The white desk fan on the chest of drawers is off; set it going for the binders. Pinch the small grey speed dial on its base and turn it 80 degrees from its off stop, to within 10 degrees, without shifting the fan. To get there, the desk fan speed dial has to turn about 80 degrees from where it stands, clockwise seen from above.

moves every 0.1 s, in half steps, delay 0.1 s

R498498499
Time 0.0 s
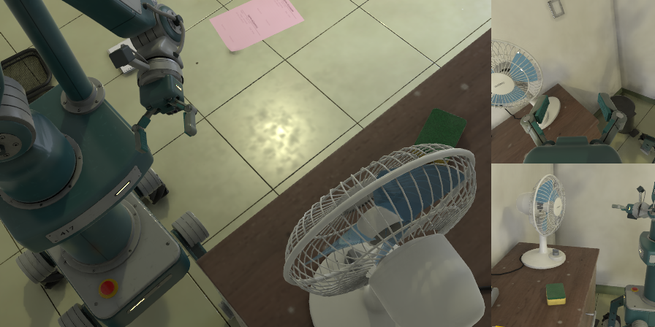C562 R455666346512507401406534491070

R501500498507502494500
R504502495519508486500
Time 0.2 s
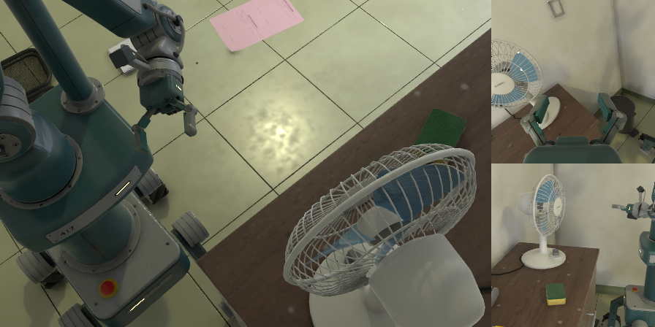C562 R455666346512508401406534491070

R507504494528510480500
R509506493529510478500
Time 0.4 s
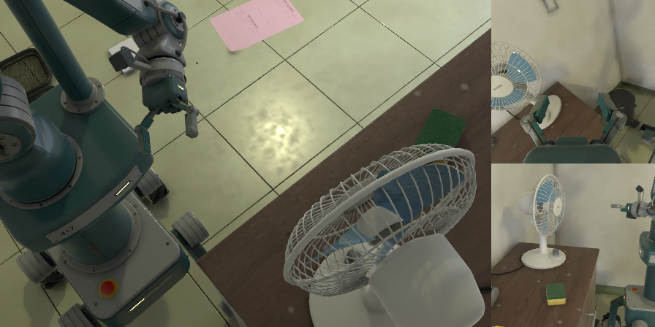C562 R456667345509518402409542500070

R512508492529512478500
R515510491528512480500
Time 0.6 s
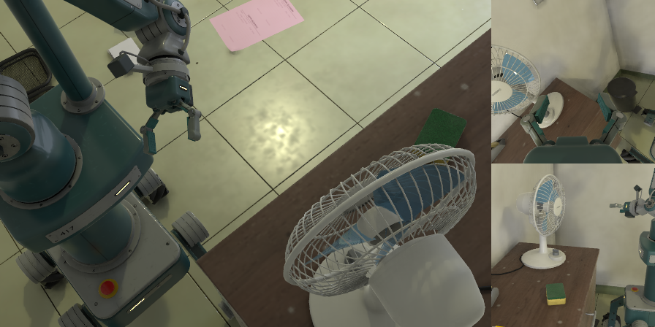C562 R458668344507528404413549508070

R516512489528510480500
R516512487529510478500
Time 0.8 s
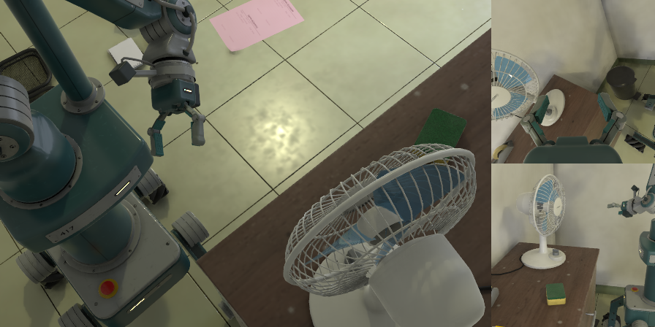C562 R459669344506535407417553515070

R517512486529512478500
R519514486527512479500
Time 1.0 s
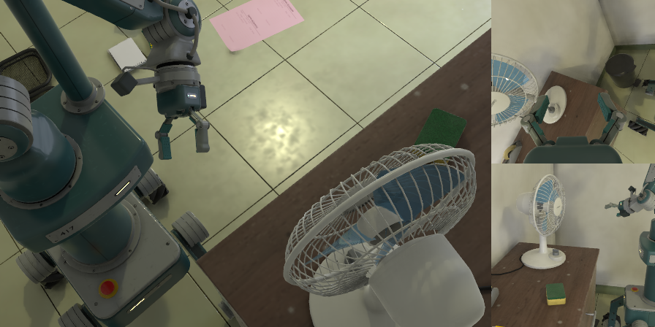C562 R461671342505545411422558524070

R520516485527512477500
R521518483527512477500
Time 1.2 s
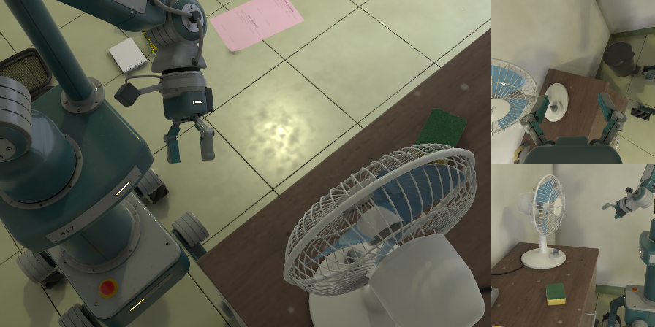C562 R464673340505555417430562537070

R521518481527514477500
R523518482527514479500
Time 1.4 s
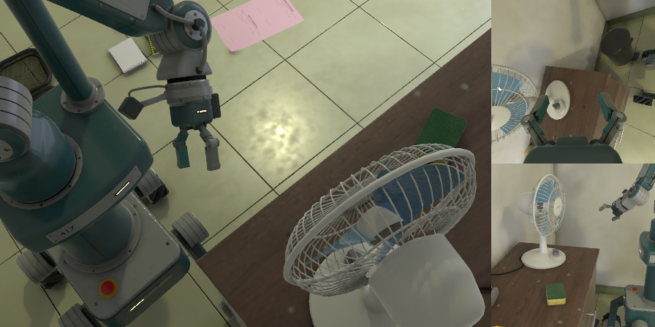C562 R467675338506563422438563546070

R523518482527512479500
R523520482527512477500
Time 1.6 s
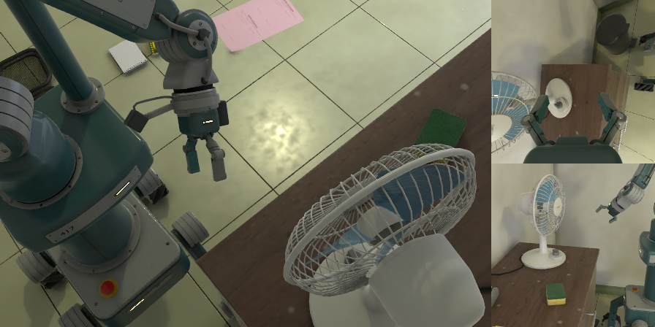C562 R469677337507568427443563553070

R523520482527514477500
R524520480527514477500
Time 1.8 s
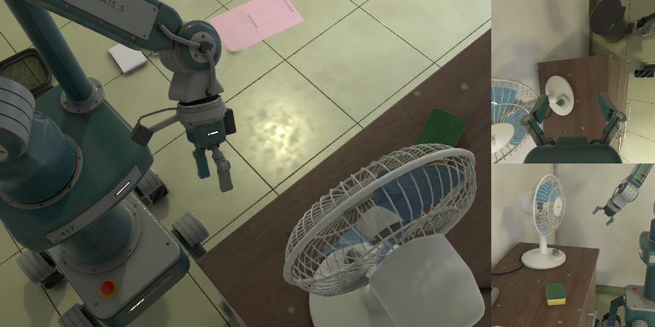C562 R472680335509574434452561562070

R526522481527514477500
R525522483527514477500
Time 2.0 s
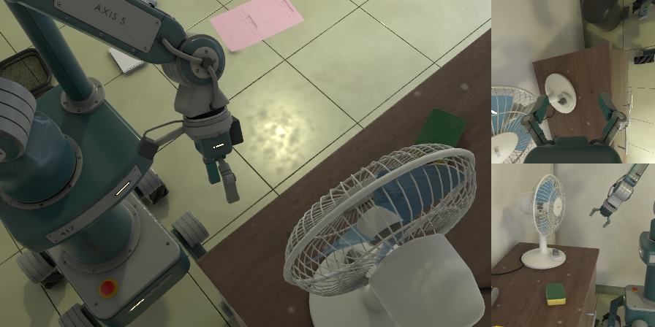C562 R476683332513581443463557573070

R527522483525512478500
R527522483525512478500
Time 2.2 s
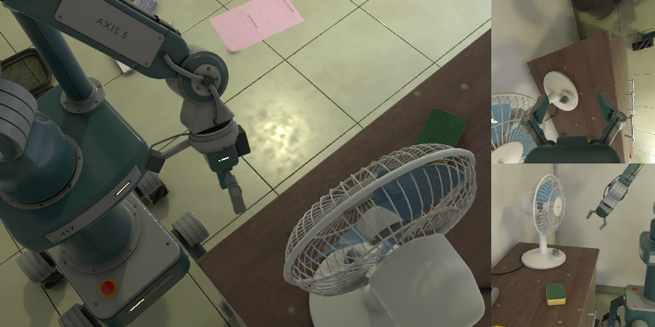C562 R479686330518585450471553580070

R529522484526514476500
R529522484526514474500
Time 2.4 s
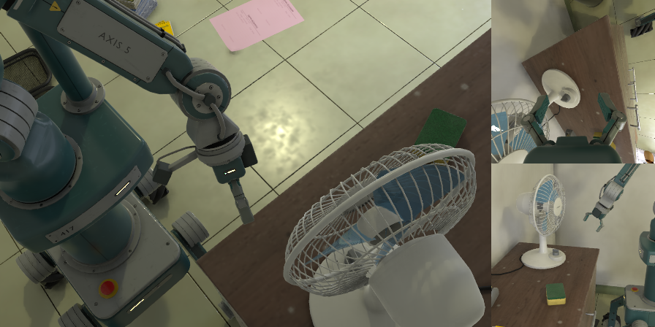C562 R482688328523588458480547586070

R530520487525514474500
R532518488524514475494
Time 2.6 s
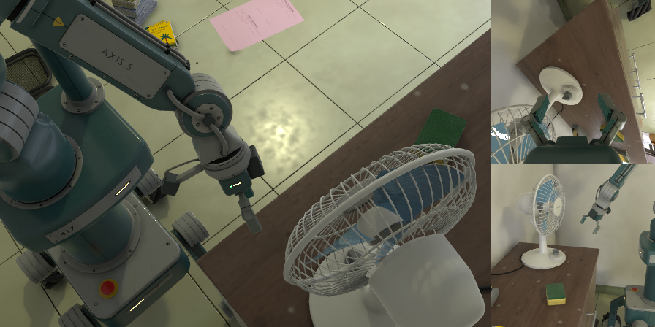C562 R485690327527589463486542590070

R534518487522514475500
R534518487521514472489
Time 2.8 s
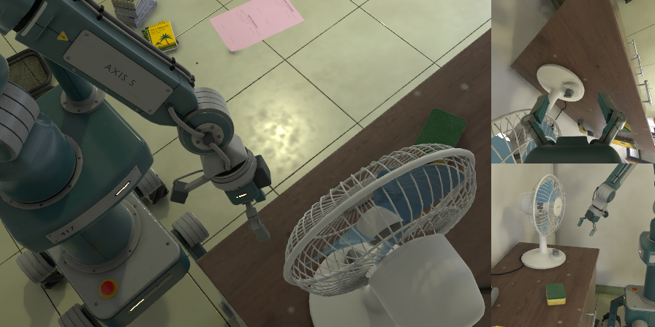C562 R489693326534589469495535594067

R536516487521514472500
R536514487521514472495
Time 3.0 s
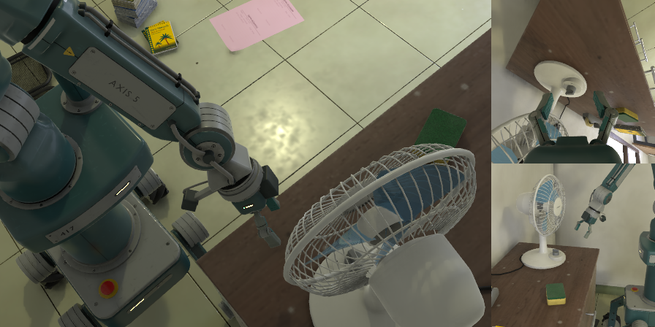C562 R494696324543587475505525597059

R536512487517516470500
R536512487515516471500
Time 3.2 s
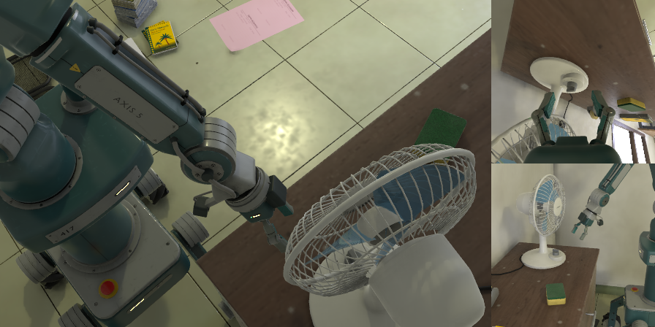C562 R498697322551583478513518598054

R538512488514516473496
R537512485512518472500
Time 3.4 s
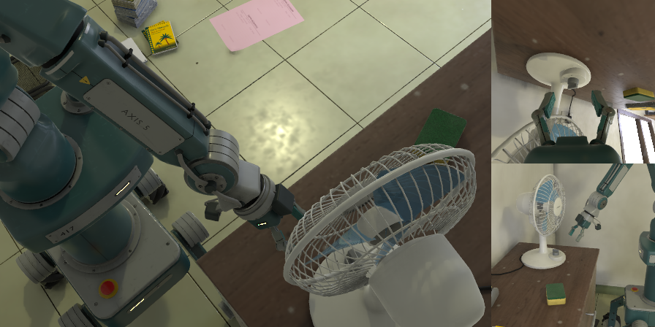C562 R503699321557579480520510597050

R535514485508522471500
R531516483504524471500
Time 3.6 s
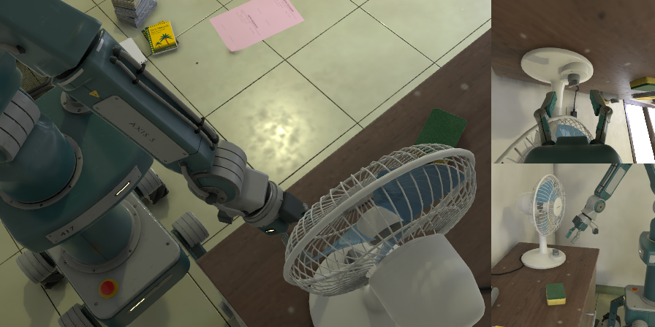C562 R506700320562575478527506596050

R523512486501520477500
R511504494
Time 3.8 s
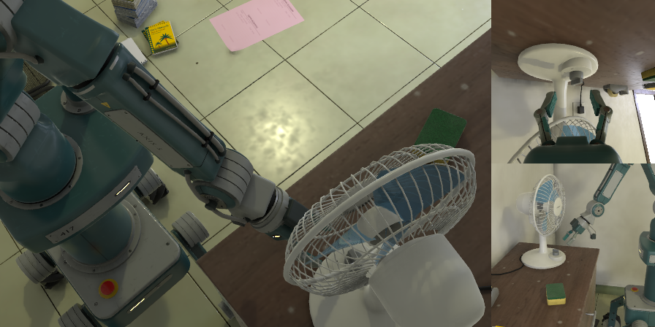C562 R509703318567569473536501593050

hold
R497496501500500500500
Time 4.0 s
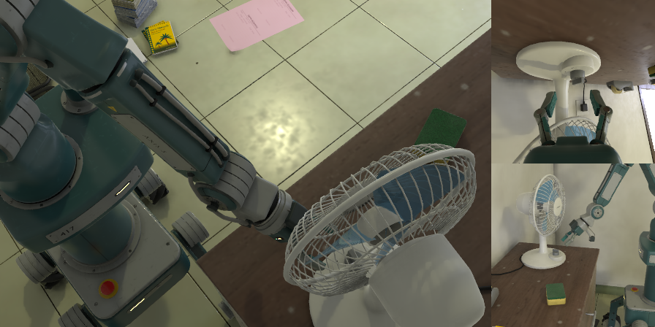C562 R510703317569567472538500593050

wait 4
R496494500
hold
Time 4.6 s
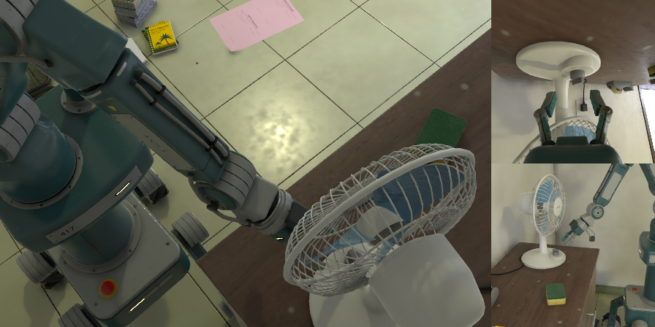C562 R510703317569567472538500593050

hold
hold
R519512497
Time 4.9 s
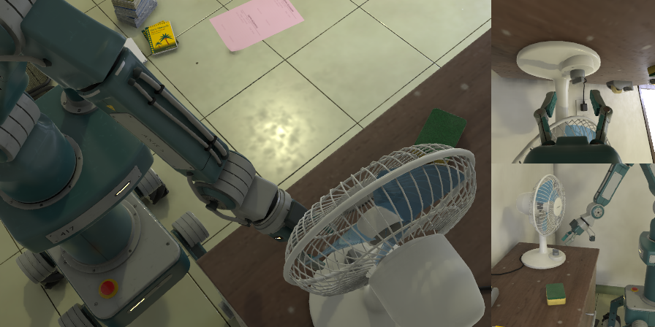C562 R510703317569567472538500593050

R539526495
R547534492
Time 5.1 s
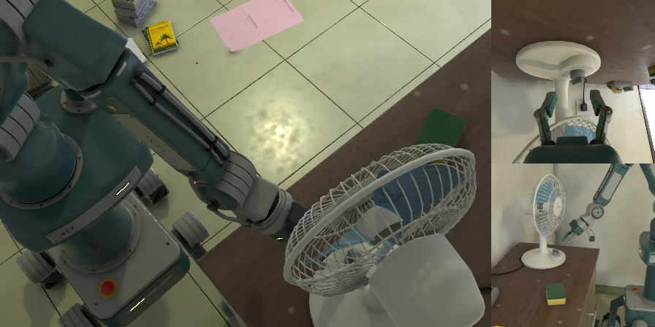C562 R512704317569567472538500593050

R543532491501500498495
R530524491
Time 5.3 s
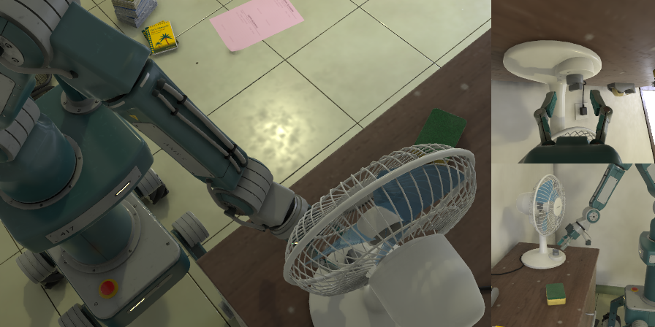C562 R517708316568567472538500593050

R514514493500500500489
R504504495
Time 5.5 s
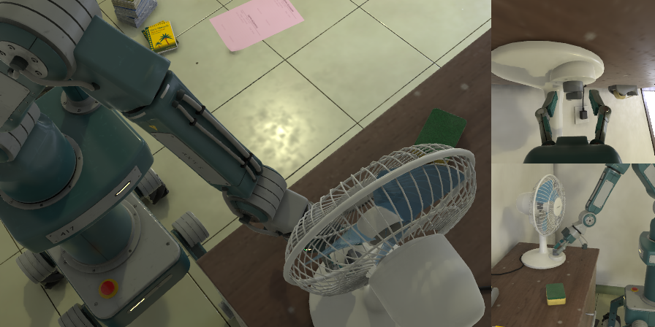C562 R522712315569567472538500593043

R501500498
hold
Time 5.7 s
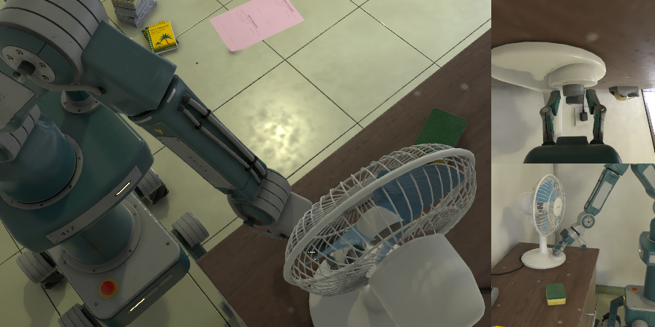C562 R522712315568567472538500593039

hold
R497496501500500500480
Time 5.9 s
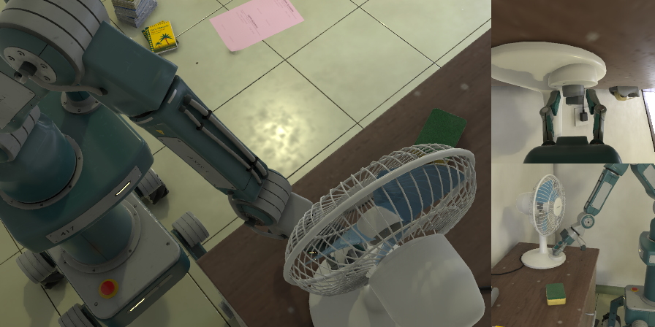C562 R522712315568567472538500593039

hold
hold
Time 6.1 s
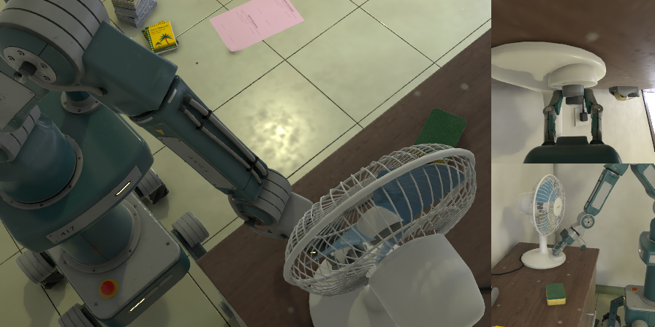C562 R522712315568567472538500593031

hold
hold
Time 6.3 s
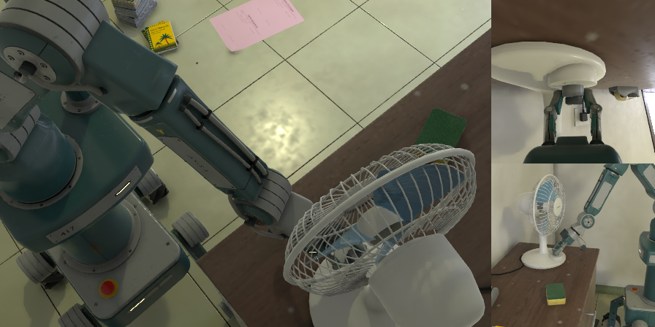C562 R522712315568567472538500593030

hold
R498496499499504497500
R498496499499510497500
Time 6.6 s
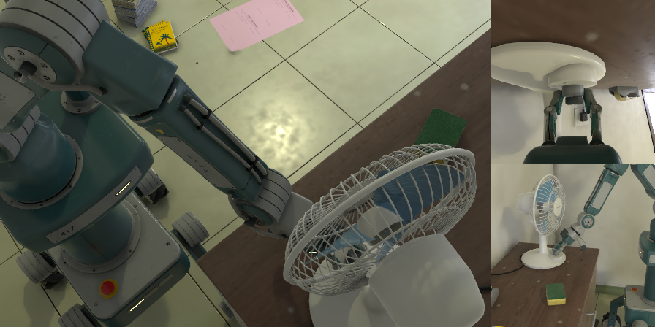C562 R522712315568567472538500592030

R500496500500518500500
R500496500500524500500
